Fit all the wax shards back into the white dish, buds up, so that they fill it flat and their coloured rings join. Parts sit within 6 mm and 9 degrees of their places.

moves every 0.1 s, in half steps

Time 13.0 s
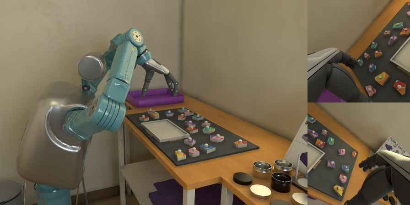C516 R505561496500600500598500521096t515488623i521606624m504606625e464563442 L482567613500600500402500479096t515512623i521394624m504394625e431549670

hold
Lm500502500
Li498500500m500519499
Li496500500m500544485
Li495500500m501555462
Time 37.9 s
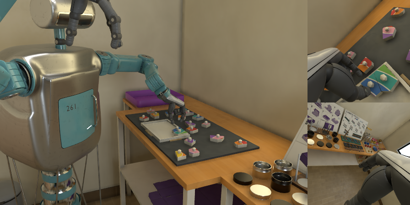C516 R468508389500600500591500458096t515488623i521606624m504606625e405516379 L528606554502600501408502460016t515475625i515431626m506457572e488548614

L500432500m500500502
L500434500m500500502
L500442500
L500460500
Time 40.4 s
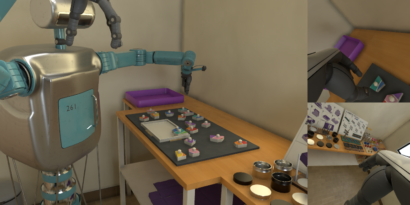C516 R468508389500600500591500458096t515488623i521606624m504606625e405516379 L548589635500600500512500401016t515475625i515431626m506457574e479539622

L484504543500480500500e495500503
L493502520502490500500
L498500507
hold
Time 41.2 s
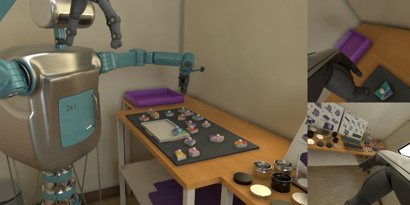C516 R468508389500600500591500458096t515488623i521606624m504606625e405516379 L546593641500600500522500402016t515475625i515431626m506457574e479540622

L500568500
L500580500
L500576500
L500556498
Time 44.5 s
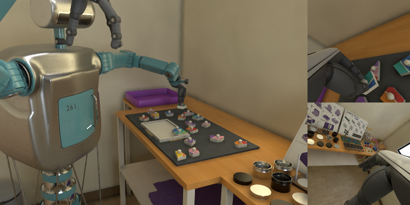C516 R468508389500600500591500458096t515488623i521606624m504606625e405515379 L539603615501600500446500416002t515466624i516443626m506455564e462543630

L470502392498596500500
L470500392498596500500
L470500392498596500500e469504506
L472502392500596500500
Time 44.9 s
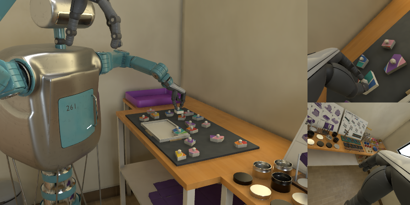C516 R468508389500600500591500458096t515488623i521606624m504606625e405516379 L533603593500600500405500469002t515466624i516443626m506455564e454542632

L472502392498596500500
L472500392498596500500
L472500392498596500500
L472502390498596500500
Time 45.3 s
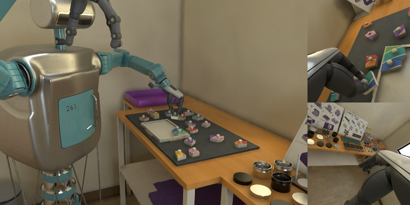C516 R468508389500600500591500458096t515488623i521606624m504606625e405516379 L527603570501600500407500537002t515466624i516443626m506455564e455541632

L472502392499594502500
L473502393499594502500
L476504401498588500500
L479508412498576500500
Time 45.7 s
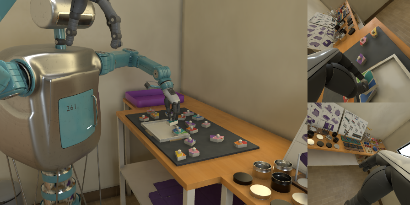C516 R468508389500600500591500458096t515488623i521606624m504606625e405516379 L522603548500600500450500587002t515466624i516443626m506455564e469541627

L485516440500552500500
L491522465500532500500
L496524485
L499524496
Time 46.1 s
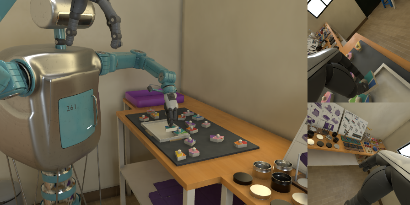C516 R468508389500600500591500458096t515488623i521606624m504606625e405516379 L519607539500600500475500597002t515466624i516443626m506455564e478542622

L500518500
hold
hold
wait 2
L503500497498498500500
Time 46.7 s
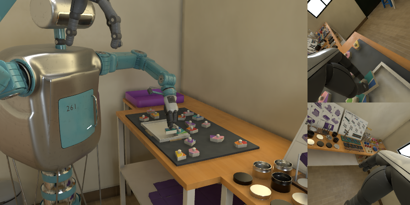C516 R468508389500600500591500458096t515488623i521606624m504606625e405516379 L519609539500600500475500597002t515466624i516443626m506455564e479543622

L505502495
L503506495
L502508500
L500510500
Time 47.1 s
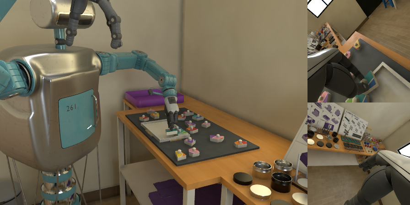C516 R468508389500600500591500458096t515488623i521606624m504606625e405516379 L520610539500600499474501597002t515466624i516443626m506455564e480543621

L498512500
L500512500
L502510500
L504510499
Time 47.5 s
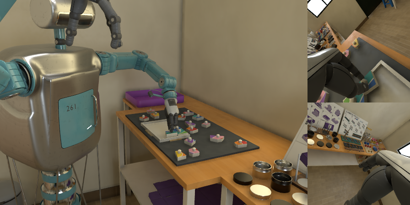C516 R468508389500600500591500458096t515488623i521606624m504606625e405516379 L520613539500600499474501597002t515466624i516443626m506455564e480543621

L504510499
L502510500
L502506500t502491497m500500499
hold
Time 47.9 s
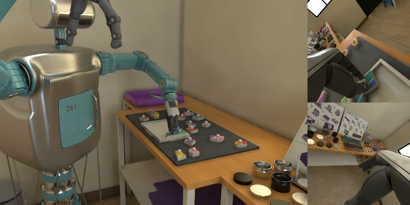C516 R468508389500600500591500458096t515488623i521606624m504606625e405516379 L521615538500600499474501597002t515466624i516442626m506455564e481544620

L500500500
hold
hold
L500500500500498500500t501496499i501504499
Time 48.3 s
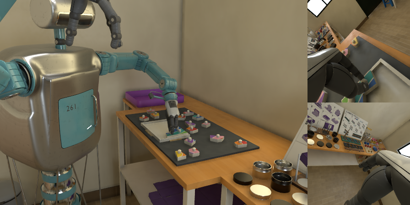C516 R468508389500600500591500458096t515488623i521606624m504606625e405516379 L521615538500600499474501597002t516466624i516442626m506455563e481544620

Lt499500500i500501500
Lt500501500i500499500
Lt500501500i500498500
Lt500502500
L500498500t500503500i499497500
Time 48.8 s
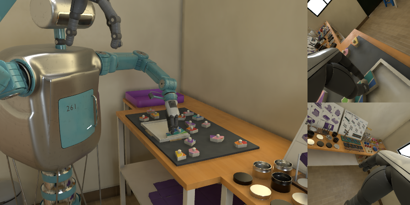C516 R468508389500600500591500458096t515488623i521606624m504606625e405516379 L521615538500600499473501596005t515468624i516440626m506455563e481544620

L500492500t500508500i499491500m500501504
L500484502498498500500
L504476507500492500500t500504500i500494499m500502505
L510470516500482500500m500500506
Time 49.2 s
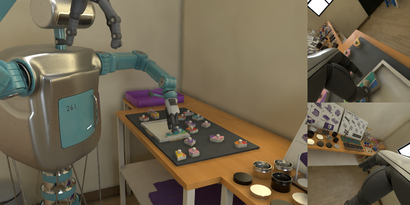C516 R468508389500600500591500458096t515488623i521606624m504606625e405516379 L521612539500600498472501596016t515475624i515433626m507456567e480543621

L523468533500458502500m500500505
L535472555500432502500m500499505
L543482570500414502500m500500502
L547494577500404502500m500500502
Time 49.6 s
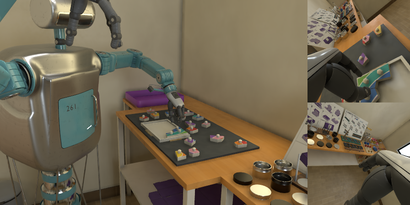C516 R468508389500600500591500458096t515488623i521606624m504606625e405516379 L527606549499600499433500575017t515475624i515431625m507457573e472541626

L551498578502400500500
L552500580502398500500
L552500580500398500500
L552502580500398500500
